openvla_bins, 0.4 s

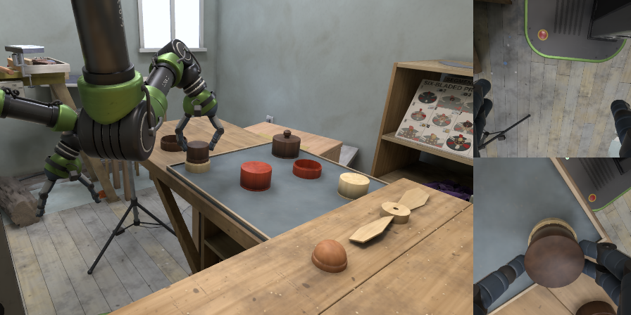R -104 -34 929, -8 93 36, -99 -3 -13, 53, tips 0 -34 144, 12 36 146, -12 36 146. L -471 131 954, -4 93 37, -78 20 -59, 126, tips 0 75 145, 12 -74 147, -12 -74 147. Base. Camera 1196, 4 -93 -37

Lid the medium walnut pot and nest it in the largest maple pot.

128 133 130 128 128 128 77 128 128 128 128 128 128 128 128 128 128 128 128 128 128 128 255 128 128 128 128 128 128 128 128 128 128 128 128
